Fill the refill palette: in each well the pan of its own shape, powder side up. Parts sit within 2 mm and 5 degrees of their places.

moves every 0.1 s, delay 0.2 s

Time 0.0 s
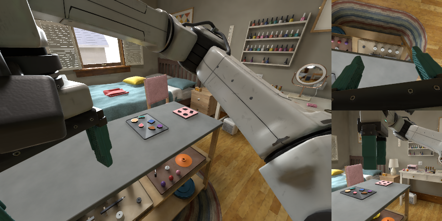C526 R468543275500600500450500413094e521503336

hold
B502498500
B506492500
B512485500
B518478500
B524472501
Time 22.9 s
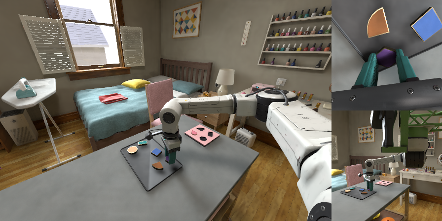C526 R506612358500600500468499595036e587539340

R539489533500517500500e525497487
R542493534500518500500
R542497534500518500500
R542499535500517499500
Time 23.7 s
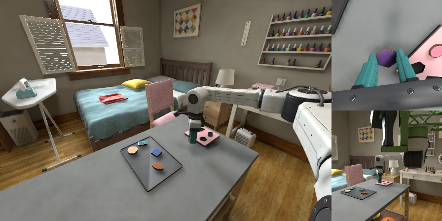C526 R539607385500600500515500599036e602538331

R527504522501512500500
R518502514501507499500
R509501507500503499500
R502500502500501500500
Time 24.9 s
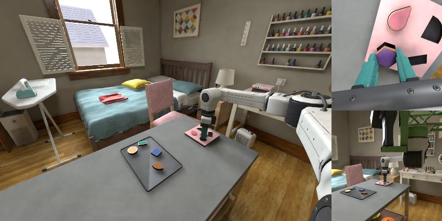C526 R554613397500600500537500593036e603542331

R500506500
R500505500
R500504500
R500504500
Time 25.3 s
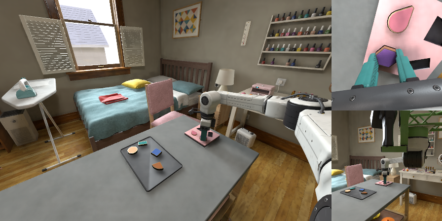C526 R554616397500600500537500593036e603544331

R500504500
hold
hold
R500500500500500500511
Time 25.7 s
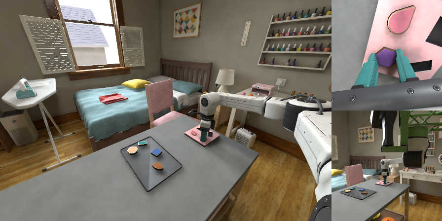C526 R554617397500600500537500593036e602544331

hold
hold
hold
hold
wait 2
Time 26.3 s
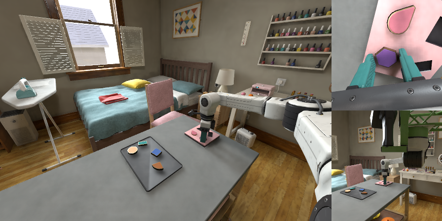C526 R554617397500600500537500593047e602545331

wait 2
R500493500
R499486499
R494481495500499500500
R487481490500499500507
R475484482500498500500
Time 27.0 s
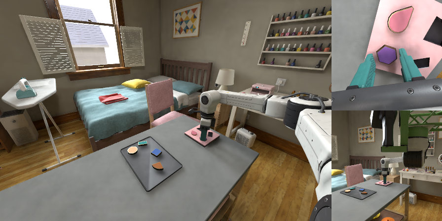C526 R553612396500600500537500593047e603542331

R465488474500497500500
R459492469500497500500
R457494468500497500500
R456497467499497500500
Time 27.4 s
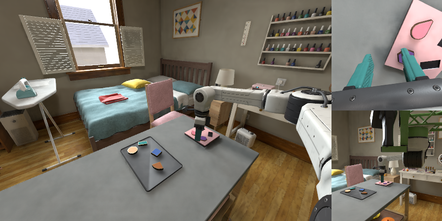C526 R540607386500600501534499594054e602538332

R456498467499497500500e483503511
R456500467500497500500
R455501467500496500500
R455503467499496500500
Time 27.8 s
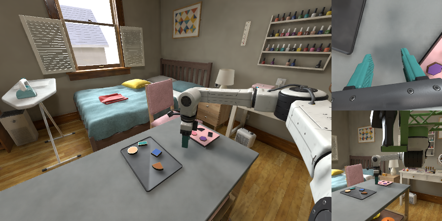C526 R520606372500600501529499596054e594538337

R456504468500497501500
R458505469500497501500
R462505471500497500500
R471504478
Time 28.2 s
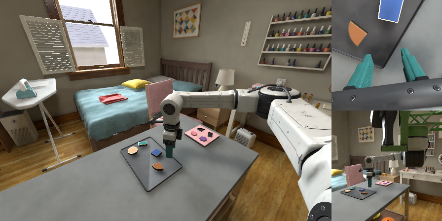C526 R501608358500600500524500597054e582539343

R482503486500499500500
R492501493
hold
hold
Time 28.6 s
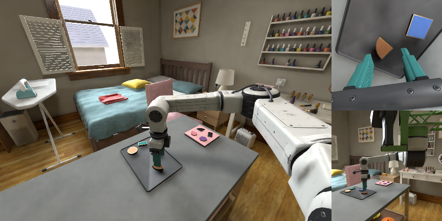C526 R493610352500600501523499597054e574540345

R500500500
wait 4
R500500500
hold
hold
R500507500
R500513500
R500516500
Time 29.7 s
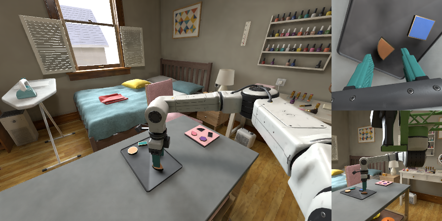C526 R492611352500600500522500597054e574540345

R500515501
R500513500
R500509500
hold
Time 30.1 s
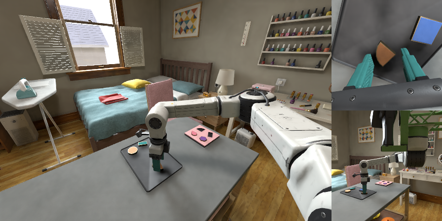C526 R492618352500600500522500597054e573544345

hold
R500499500499500500479
hold
hold
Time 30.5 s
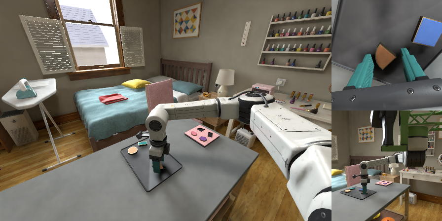C526 R492619352500600500522500597054e573545345

hold
hold
hold
hold
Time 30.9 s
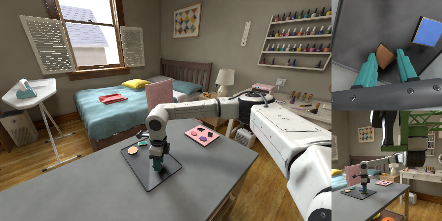C526 R492619352500600500522500597038e573545345

R500500500501500500495
hold
hold
R500493500
R501486501
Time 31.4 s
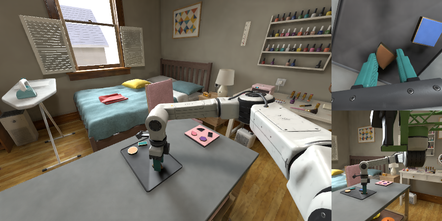C526 R492619352500600500522500597038e573545345

R504482504499505500500
R509482509499512500500
R516485517500521500500
R522488524500529500500
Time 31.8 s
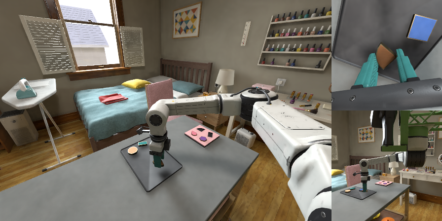C526 R494612354500600500530500595038e575541345

R526492528500534500500
R528495530500536500500
R528496531500537500500
R528496531500537500500
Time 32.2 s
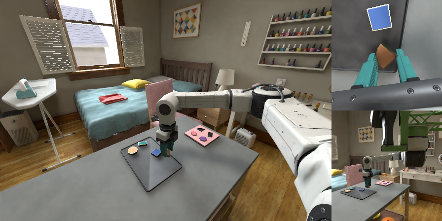C526 R505608365500600500571500570038e583539342

R528497530500536499500e514501494
R529498530501536499500
R528498531501537500500
R528498531500537500500
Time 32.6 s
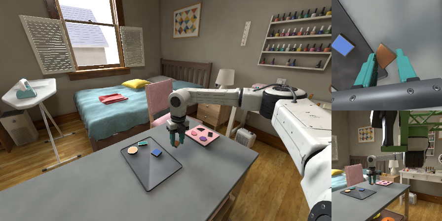C526 R517607378500600499597500523038e589539339

R528499530500537500500
R528500530500537500500
R529500531501537500500
R528501531501537499500
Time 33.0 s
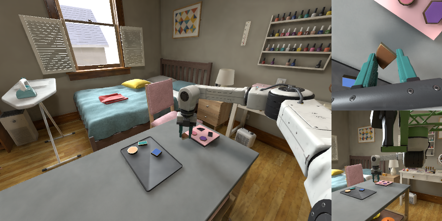C526 R529606391499600499594500467038e592538338

R528501530500536499500
R528502530500536500500
R528503530500537500500
R528503530501537499500
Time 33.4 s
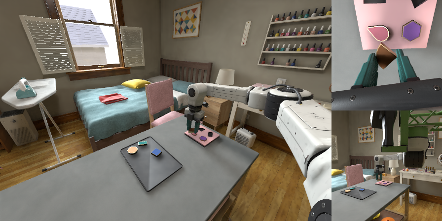C526 R542607405500600499563500423038e590539339

R526503529501535499500
R525503527501532500500
R518502520500524500500
R512501513500515500500
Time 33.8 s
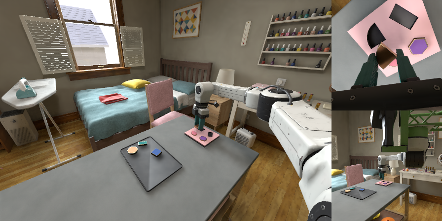C526 R553608417500600500516500401038e585541341

R505500506501507499500
hold
R499499500500500500500
hold
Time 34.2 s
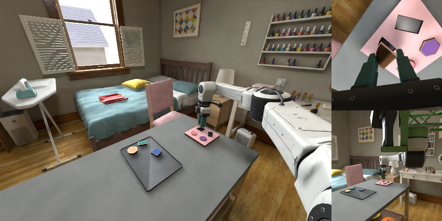C526 R557609420500600500501500400038e582542342

hold
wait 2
R501506499
R501512499
R500514499
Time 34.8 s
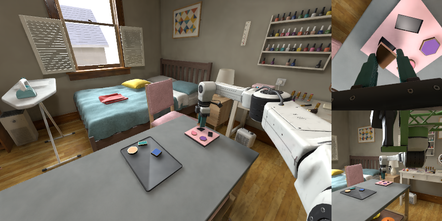C526 R556609420500600500501500400038e582542342

R500512500
R500508500
R500505500
R500504500
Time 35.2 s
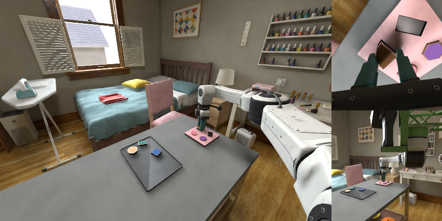C526 R557614420500600500501500400038e582545342

R500505500
R500504500
R501504500
hold
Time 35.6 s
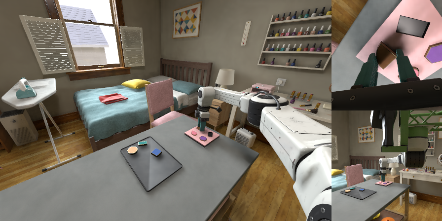C526 R556616420500600500501500400038e581546342

R500501500
hold
hold
R500501500500501500511
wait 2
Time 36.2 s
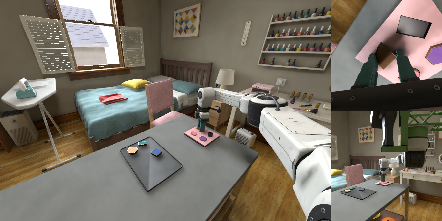C526 R556617420500600500501500400038e581546342

hold
hold
hold
hold
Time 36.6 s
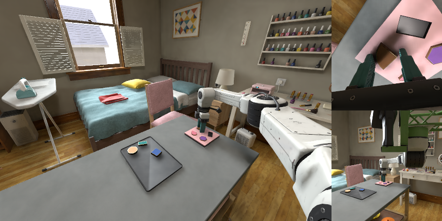C526 R556617420500600500500500400049e581546342

hold
R500493500
R499486500
R494481498
R485482495500499500491
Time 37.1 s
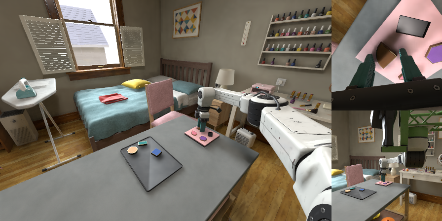C526 R556614420500600500500500400049e581545342

R473484490500497500500
R462489486500496500500
R455492483500497500500
R452494482500497500500
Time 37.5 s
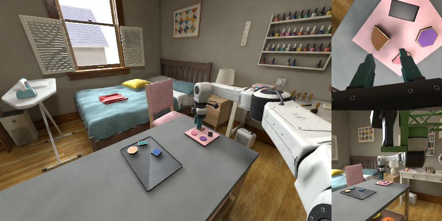C526 R546608417500600500504500400040e582541343

R452496482499496500500
R452498483499496501500
R452498483500496501500
R452498482500496500500
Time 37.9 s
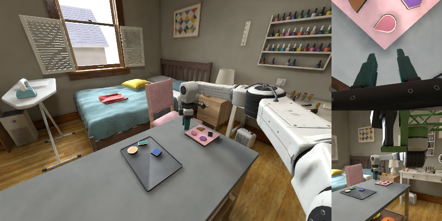C526 R525606409500600500509500400040e576539345

R452499482500496500500
R452501482500496500500
R452502482500496500500
R452503483500497500500
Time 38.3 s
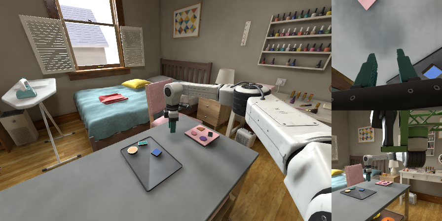C526 R504606402500600500515500401040e566538347

R452503483500497501500
R453503482500496501500
R454504483500496500500
R458504484500497500500e466508500
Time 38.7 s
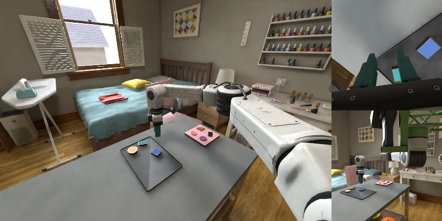C526 R483608394500600500520500402040e552539349

R469503488500498500500
R480502493500498500500
R490502497
hold
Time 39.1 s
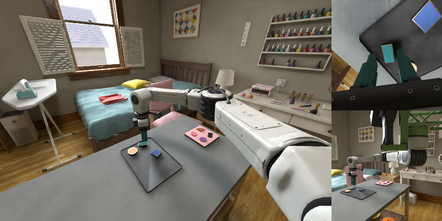C526 R469609388500600500525500403040e540541348

hold
hold
R501506499500501500500
R501513499500503500500
R501517499
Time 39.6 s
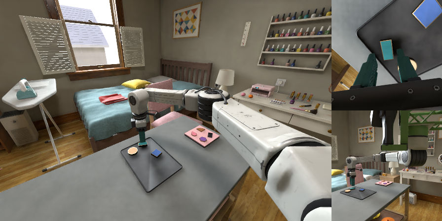C526 R468609388500600500525500403040e540542348

R500515500
R500512500500501500500
R500508500
R500504500
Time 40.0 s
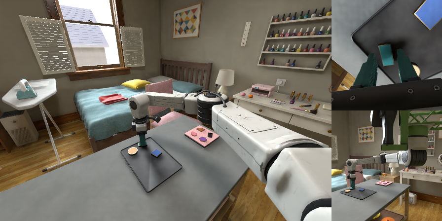C526 R468616387500600499523499403040e539545348

hold
hold
R501499500500500500479
hold
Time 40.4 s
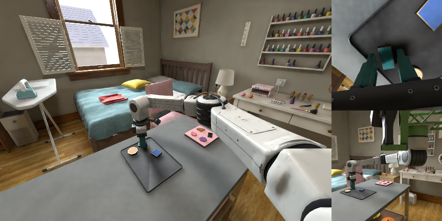C526 R468618388500600500522500402040e539546348

hold
hold
R500500500
hold
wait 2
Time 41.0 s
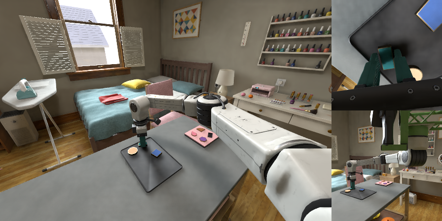C526 R468618388500600500522500402024e539546348

hold
R500500499500500500495
hold
R500500500
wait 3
R500493500
R501486500
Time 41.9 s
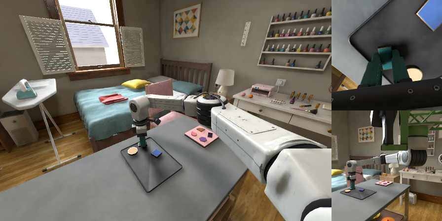C526 R468618387500600500522499402023e539546348

R507481502500498501500
R515481503500495500500
R528484505500492500500
R538488507500489500500
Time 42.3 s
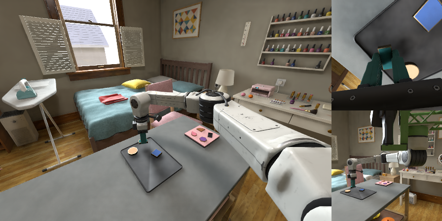C526 R471611388500600500525500403023e543542348

R546492509500488500500
R547494509500487500500
R548496509500486500500
R549496509499486500500
